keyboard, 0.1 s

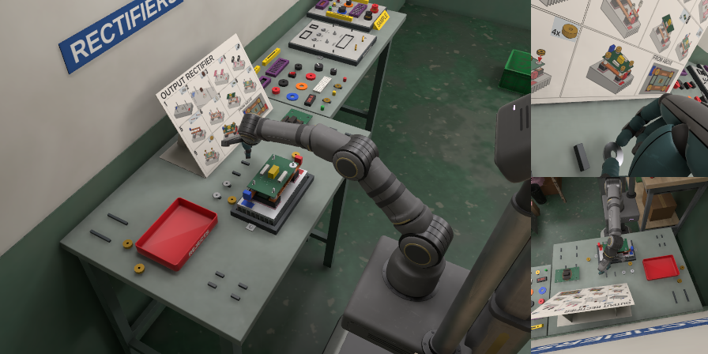R -55 977 1083, 0 100 0, -5 0 100, 8, tips 15 24 91, 15 52 92, 6 37 56. Base. Camera 1032, 0 71 71, 100 0 0

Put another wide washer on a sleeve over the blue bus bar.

> d20 r15 s15 q3 x8 middle 0 0 -1
